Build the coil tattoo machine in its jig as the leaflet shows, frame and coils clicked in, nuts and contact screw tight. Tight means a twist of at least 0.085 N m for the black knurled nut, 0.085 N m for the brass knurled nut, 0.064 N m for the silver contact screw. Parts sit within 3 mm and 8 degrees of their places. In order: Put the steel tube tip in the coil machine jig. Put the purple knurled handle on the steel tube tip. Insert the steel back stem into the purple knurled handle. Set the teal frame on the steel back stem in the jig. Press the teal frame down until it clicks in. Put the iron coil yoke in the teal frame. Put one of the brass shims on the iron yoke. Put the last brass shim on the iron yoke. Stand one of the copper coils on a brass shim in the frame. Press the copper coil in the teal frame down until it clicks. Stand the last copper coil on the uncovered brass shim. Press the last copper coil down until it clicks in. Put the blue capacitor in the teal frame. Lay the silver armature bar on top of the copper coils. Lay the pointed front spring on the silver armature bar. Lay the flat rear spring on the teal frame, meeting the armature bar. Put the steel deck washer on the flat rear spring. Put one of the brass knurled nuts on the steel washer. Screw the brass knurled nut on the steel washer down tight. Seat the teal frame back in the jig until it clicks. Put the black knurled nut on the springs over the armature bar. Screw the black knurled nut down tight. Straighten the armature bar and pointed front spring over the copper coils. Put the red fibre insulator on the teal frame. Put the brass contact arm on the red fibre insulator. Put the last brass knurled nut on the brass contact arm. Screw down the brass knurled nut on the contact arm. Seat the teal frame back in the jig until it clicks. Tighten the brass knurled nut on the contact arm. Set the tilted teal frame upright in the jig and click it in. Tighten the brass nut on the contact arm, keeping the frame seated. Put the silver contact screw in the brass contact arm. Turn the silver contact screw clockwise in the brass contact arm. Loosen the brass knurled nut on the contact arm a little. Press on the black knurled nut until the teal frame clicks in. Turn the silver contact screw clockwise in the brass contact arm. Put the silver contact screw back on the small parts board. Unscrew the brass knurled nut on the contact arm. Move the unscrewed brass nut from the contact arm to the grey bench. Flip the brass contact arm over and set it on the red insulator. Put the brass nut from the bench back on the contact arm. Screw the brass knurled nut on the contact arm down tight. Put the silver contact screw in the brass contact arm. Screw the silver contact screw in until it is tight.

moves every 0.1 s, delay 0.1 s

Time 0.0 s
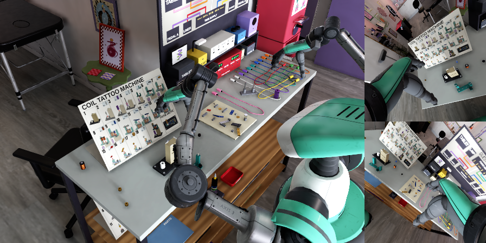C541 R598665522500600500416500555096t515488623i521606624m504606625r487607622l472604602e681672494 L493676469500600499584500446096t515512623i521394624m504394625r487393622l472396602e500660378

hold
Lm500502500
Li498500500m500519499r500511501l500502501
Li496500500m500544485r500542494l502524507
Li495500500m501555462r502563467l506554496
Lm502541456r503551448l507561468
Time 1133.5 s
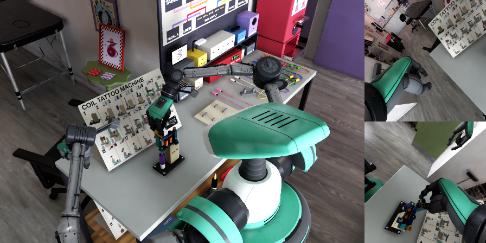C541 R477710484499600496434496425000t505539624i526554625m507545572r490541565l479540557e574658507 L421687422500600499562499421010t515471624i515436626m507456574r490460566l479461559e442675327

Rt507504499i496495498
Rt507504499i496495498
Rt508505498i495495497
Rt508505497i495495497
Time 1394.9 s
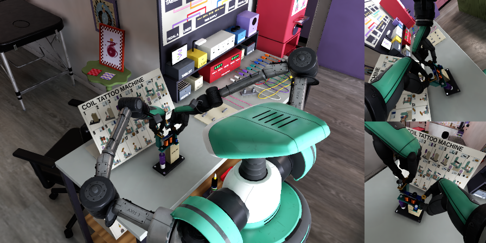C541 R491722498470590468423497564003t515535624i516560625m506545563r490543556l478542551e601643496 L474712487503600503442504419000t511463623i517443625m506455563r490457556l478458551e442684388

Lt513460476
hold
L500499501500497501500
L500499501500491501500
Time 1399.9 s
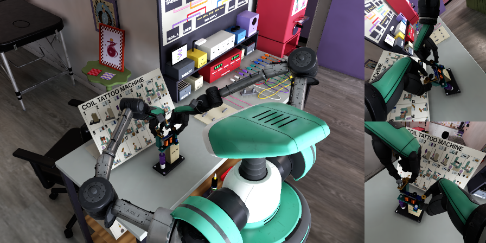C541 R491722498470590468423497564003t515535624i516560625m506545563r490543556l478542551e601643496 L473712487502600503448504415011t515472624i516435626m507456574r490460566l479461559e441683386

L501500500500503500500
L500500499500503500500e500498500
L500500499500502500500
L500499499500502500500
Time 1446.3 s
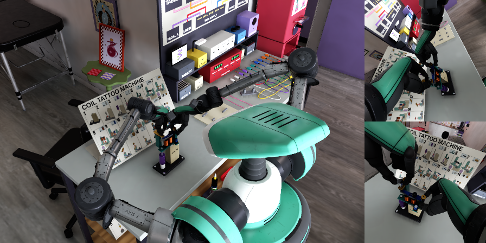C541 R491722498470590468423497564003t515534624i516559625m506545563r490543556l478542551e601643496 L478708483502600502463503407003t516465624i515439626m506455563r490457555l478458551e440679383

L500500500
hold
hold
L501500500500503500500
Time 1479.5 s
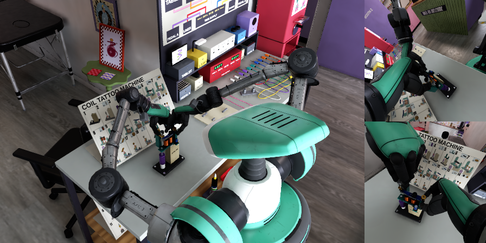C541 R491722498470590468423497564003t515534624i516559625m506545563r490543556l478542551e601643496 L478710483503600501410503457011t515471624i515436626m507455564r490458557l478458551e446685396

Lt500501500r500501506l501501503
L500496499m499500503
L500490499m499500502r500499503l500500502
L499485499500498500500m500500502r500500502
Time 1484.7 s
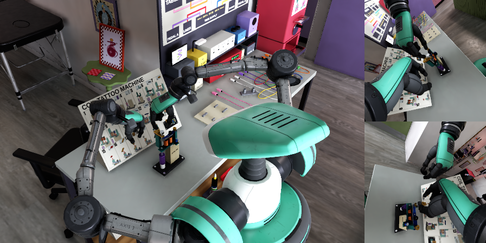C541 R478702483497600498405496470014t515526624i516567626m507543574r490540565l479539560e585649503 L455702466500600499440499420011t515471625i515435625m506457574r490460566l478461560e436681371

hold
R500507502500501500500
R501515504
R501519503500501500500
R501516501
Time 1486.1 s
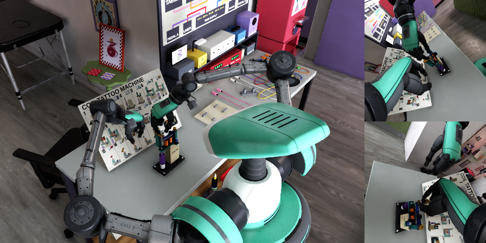C541 R478709484497600498404496472006t515531624i516561626m507543574r490540565l479539560e585650504 L455702466500600499440499420011t515471625i515435625m506457574r490460566l478461560e436681371

Rt500503499i501495498r500501500
Rt501508497i501491496m500500497r500501498l500500498
Rt501509497i501491496r500500497
Rt501510497i501490497m500500497r500500497l501500497
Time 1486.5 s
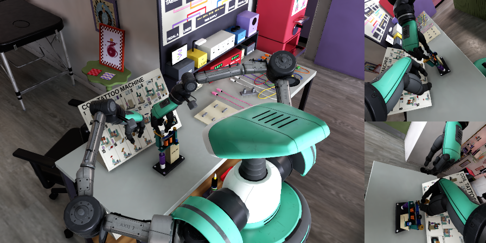C541 R478709484497600498404496472004t515531624i516558626m507543574r490540565l479539559e585650504 L455702466500600499440499420011t515471625i515435625m506457574r490460566l478461560e436681371

Rm500500497r500500497
Rt501507498i501493498m500500497r500500497l501501498
Rt501505499i501495498m500500497l500500498
Rm500500497r500501498l500501498
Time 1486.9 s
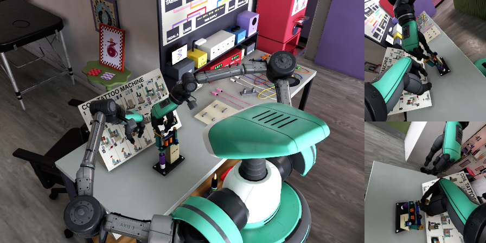C541 R478709484497600498404496472004t515532624i516558626m507544569r490540561l479539556e585650504 L455702466500600499440499420011t515471625i515435625m506457574r490460566l478461560e436681371

R501499500t500505499i501495499m500500499
R500496500r500501500
R500494500
R500494500
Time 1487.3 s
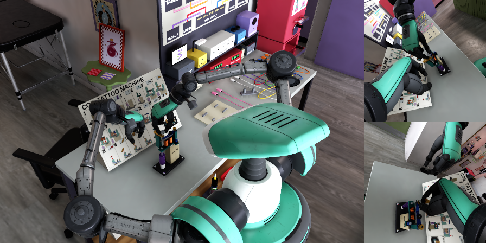C541 R478709484497600498404496472004t515532624i516559626m507544567r490541559l479540554e585650504 L455702466500600499440499420011t515471625i515435625m506457574r490460566l478461560e436681371

R501494500
R500494500
R500494500
R500494499
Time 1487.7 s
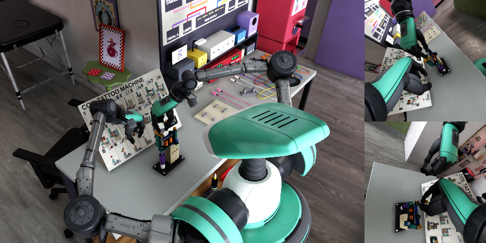C541 R478707484496600498404496472004t515532624i516558626m507544567r490541560l479540554e585650503 L455702466500600499440499420011t515471625i515435625m506457574r490460566l478461560e436681371

R500494499
R500494500
R500496500
hold
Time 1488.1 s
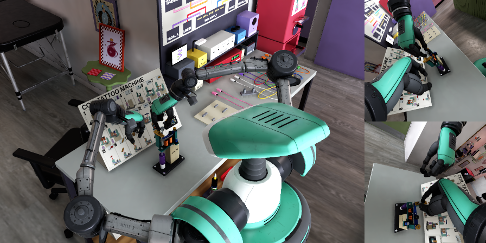C541 R478704484496600498404496472004t515532624i516558626m507544567r490541560l479540554e585649503 L455702466500600499440499420011t515471625i515435625m506457574r490460566l478461560e437681371

hold
R506495504500501500500
R513492510500503500500
R524495519500505500500
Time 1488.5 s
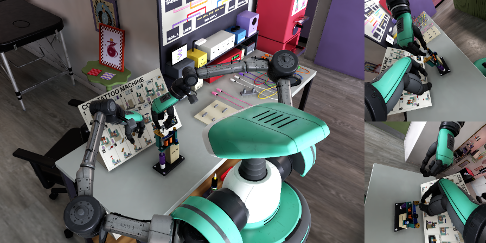C541 R479703485497600498404496472004t515532624i516558626m507544567r490541560l479540554e586649503 L455702466500600499440499420011t515471625i515435625m506457574r490460566l478461560e436681371

R534501526499507500500
R541505532499508500500t502505499m500500501l500500501
R542505534500508500500
R543506535500509499500t502506499i501493498m500501500
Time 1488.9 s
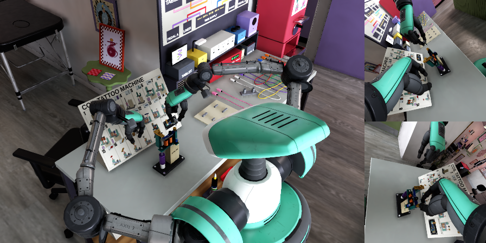C541 R493703496496600498402495482004t515532624i516558626m507544568r490541560l479540555e600655503 L455702466500600499440499420011t515471625i515435625m506457574r490460566l478461560e436681371

R543506534500509499500t501507498i501492497m500500499r500501499l500500499
R543505534500509499500t500508498i501491497m500500498l500500498
R543505534500508499500t500509497m500500497r500501498l500501498
R543505535500509499500t500510497i501491497r499501498l500501498
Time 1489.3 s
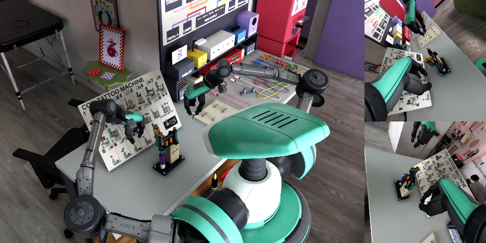C541 R510706509495600498400495494004t516532624i516557626m507544567r490542559l478541554e616668502 L455702466500600499440499420011t515471625i515435625m506457574r490460566l478461560e436681371

R543506535500509499500m500500497r499501498
R543506534500509499500t501509498m500501498r500501498l500500498
R543506534500509499500
R543505534500509499500e513534487
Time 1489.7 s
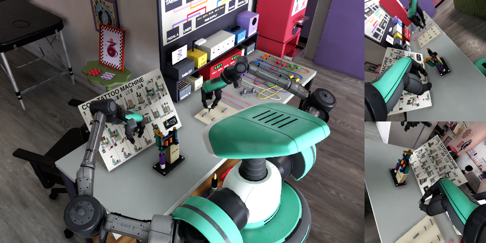C541 R527708523495600498400495506004t515532624i516557626m507545564r490543557l478541551e627687498 L455702466500600499440499420011t515471625i515435625m506457574r490460566l478461560e436681371

R543506535500509498500e508527489
R542512534500509498500e509525487
R540517533500509499500
R538525531500508499500
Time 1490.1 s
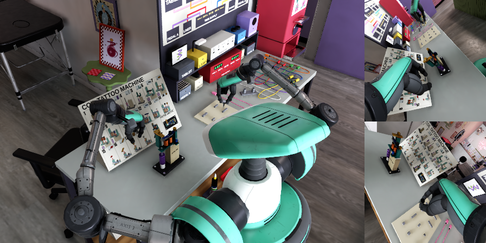C541 R544712536495600498402496519004t516532624i516557626m507545563r490543556l478541551e631700493 L455702466500600499440499420011t515471625i515435625m506457574r490460566l478461560e436681371

R536529529500507499500
R535533527500506499500
R534533527500506499500
R533534527500507500500t501508498i501492498
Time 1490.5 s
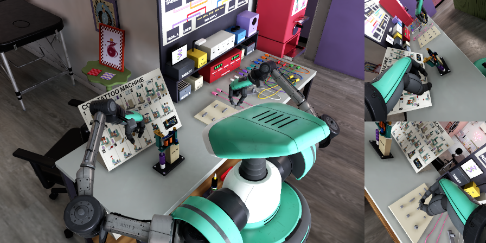C541 R560726549496600498404496529004t516532624i516557626m507545563r490543556l478541551e633711486 L455702466500600499440499420011t515471625i515435625m506457574r490460566l478461560e436681371

R532534526500507500500t501509497e504510490
R530532524500507500500t501508498
R526529521500506499500t501508498i502491497
R517527513t501508498i502490496
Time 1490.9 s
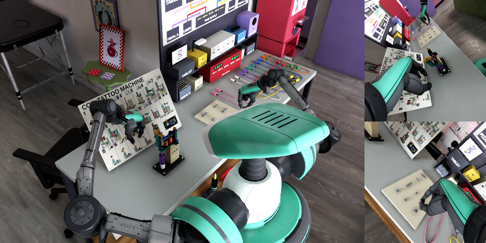C541 R572739559495600498408497538004t516533624i516558626m507545563r490543556l478541551e634715483 L455702466500600499440499420011t515471625i515435625m506457574r490460566l478461560e436682371

R508523506
R502514501t501508498i501492498
R500505500t500505499i500495499m500499501r500499501l501500501
Ri500495499m500499502r500499502l501500502
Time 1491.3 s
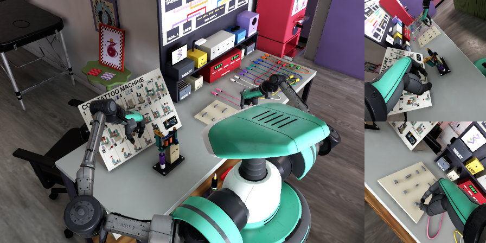C541 R574746560496600498408497539004t516532624i516558626m507545563r490543556l478541551e634717482 L455702466500600499440499420011t515471625i515435625m506457574r490460566l478461560e436682371

Rm500499503r500499503l501499503
Rm500500503
R500500501500501500500
R499502502500501501500
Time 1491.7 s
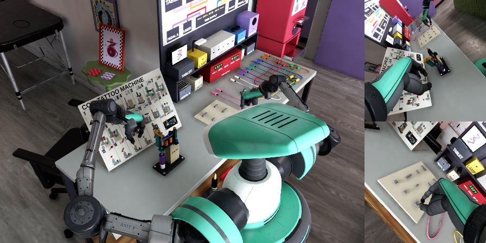C541 R574746560496600498408497539004t515532625i516558626m507544567r490542559l479540554e634717482 L455702466500600499440499420011t515471625i515435625m506457574r490460566l478461560e436682371

R499503502500501501500
hold
hold
hold
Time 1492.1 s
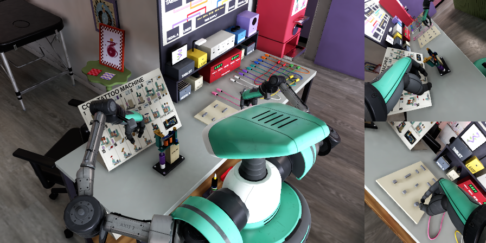C541 R574747561495600498408496540004t515532625i516558626m507544567r490542559l479540554e634717482 L455702466500600499440499420011t515471625i515435625m506457574r490460566l478461560e436682371

R501500500
hold
Rm500500501r500499501l500500501
hold
R500501500
hold
R500501500
hold
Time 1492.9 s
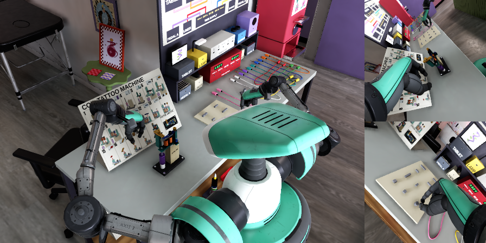C541 R574747561495600498408496540004t515532625i516558626m507544568r490541560l478540555e634717482 L455702466500600499440499420011t515471625i515435625m506457574r490460566l478461560e436682371

R500501500
hold
R501501500
R501501499
R500502499
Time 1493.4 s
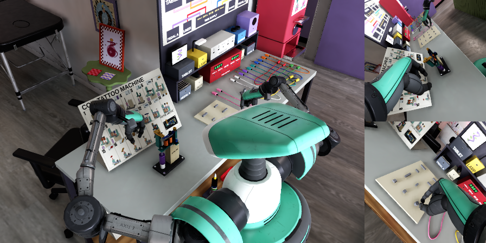C541 R574748561495600498408496540004t515532625i516558626m507544568r490541560l478540555e634717481 L455702466500600499440499420011t515471625i515435625m506457574r490460566l478461560e436682371

R500499500
hold
hold
R500500500
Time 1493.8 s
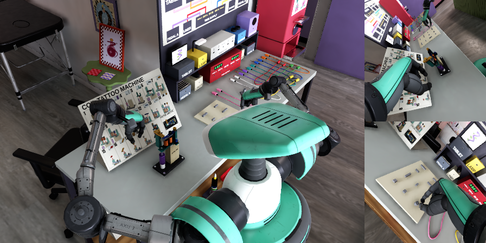C541 R575748561495600498408497540004t515532625i516558626m507544568r490541560l478540555e634717481 L455702466500600499440499420011t515471625i515435625m506457574r490460566l478461560e436682371

hold
hold
hold
R500499499
R499499499
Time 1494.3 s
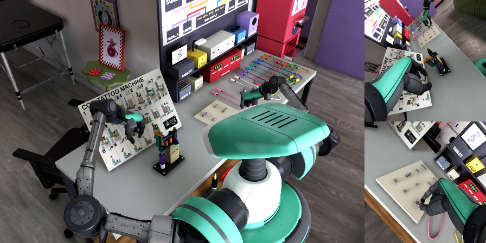C541 R575748561495600498408496540004t515532625i516558626m507544568r490541560l478540555e634717481 L455702466500600499440499420011t515471625i515435625m506457574r490460566l478461560e436682371

hold
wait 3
R500500500
R500501499
hold
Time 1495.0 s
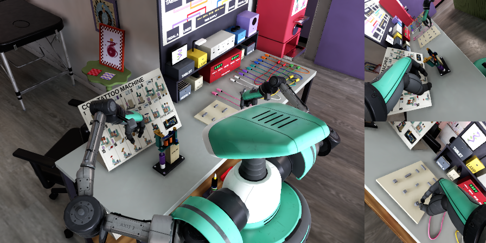C541 R574748561495600498408496540004t515532625i516558626m507544568r490541560l478540555e634718481 L455702466500600499440499420011t515471625i515435625m506457574r490460566l478461560e436682371

R500501500
R500501500
R500501500
R500501500
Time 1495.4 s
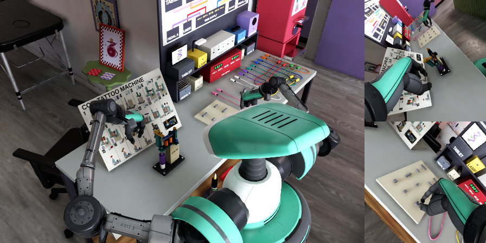C541 R574748561495600498408496540004t515532625i516558626m507544568r490541560l478540555e634718481 L455702466500600499440499420011t515471625i515435625m506457574r490460566l478461560e436682371

hold
hold
hold
R501500500
R501501500
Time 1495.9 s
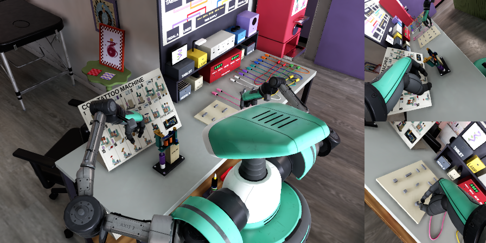C541 R574748561495600498408496540004t515532625i516558626m507544568r490541560l478540555e634718481 L455702466500600499440499420011t515471625i515435625m506457574r490460566l478461560e436682371

R500502500
R500503499
hold
R500502500
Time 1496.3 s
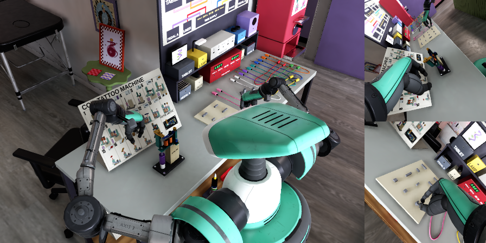C541 R574749561495600498408496540004t515532625i516558626m507544568r490541560l478540555e634718481 L455702466500600499440499420011t515471625i515435625m506457574r490460566l478461560e436682371

R500502500
R500502500
R500502500
hold
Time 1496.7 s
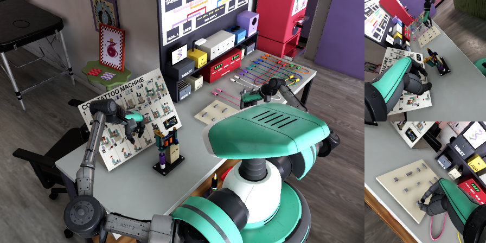C541 R574750561495600498408496540004t515532625i516558626m507544568r490541560l478540555e634718481 L455702466500600499440499420011t515471625i515435625m506457574r490460566l478461560e436682371

hold
hold
Rt500503499i501497499
Rt500501500i500499500
Rt500499500i500501500
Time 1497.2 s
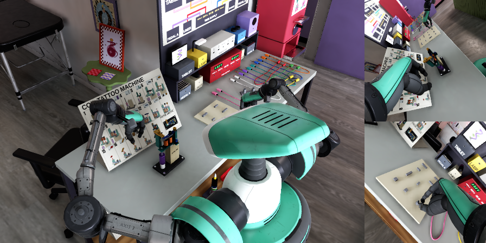C541 R574751561495600498408496540004t515532625i516558626m507544568r490541560l478540555e634718481 L455702466500600499440499420011t515471625i515435625m506457574r490460566l478461560e436682371

Rt500498500i500502500
Rt500498500i500502500
Rt500497500i499503500
Rt500493500i499509499m500500502r500500502l500500502
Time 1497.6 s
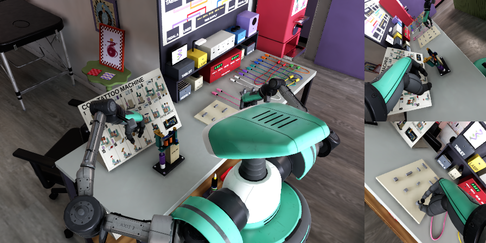C541 R574751561495600498408496540007t515530625i516560626m507544568r490541560l478540555e634718481 L455702466500600499440499420011t515471625i515435625m506457574r490460566l478461560e436682371

Rt500496500i499507499m500499504r500499503l500499503
Rt500499500l501499503
Rm499499503r500499503l501499503
R500496500m499500502
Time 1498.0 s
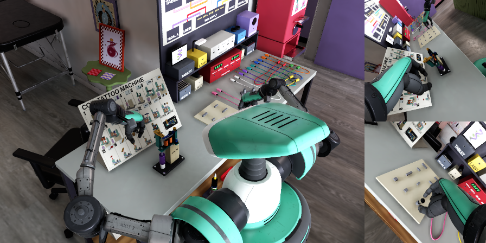C541 R574751561495600498408496540015t515525625i515567625m507544572r490540563l478539557e634718481 L455702466500600499440499420011t515471625i515435625m506457574r490460566l478461560e436682371

R500491500r500500502
R500485500m500500501
R500481499m500500501
R500482499
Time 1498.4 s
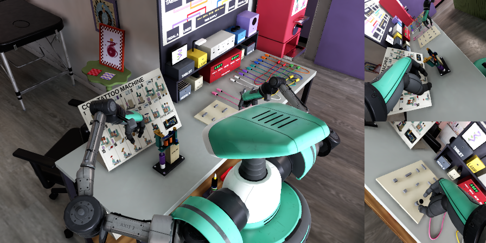C541 R574748561495600498408496540014t515526625i515568625m506543573r490540565l479539559e634718481 L455702466500600499440499420011t515471625i515435625m506457574r490460566l478461560e436682371

R500490500
hold
hold
hold
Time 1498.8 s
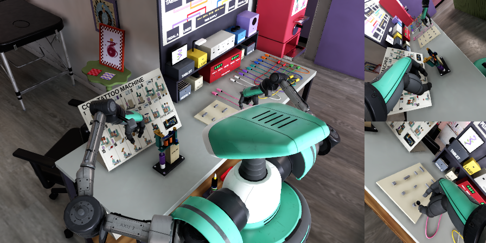C541 R574743561495600498408496540014t515526625i515568625m506543574r490540566l479539559e634717482 L455702466500600499440499420011t515471625i515435625m506457574r490460566l478461560e436682371

R500488500 L507501507
R499476499 L514502516501500499500
R494469496500498500500 L522503525
R488472491500495500500 L525503529502499499500
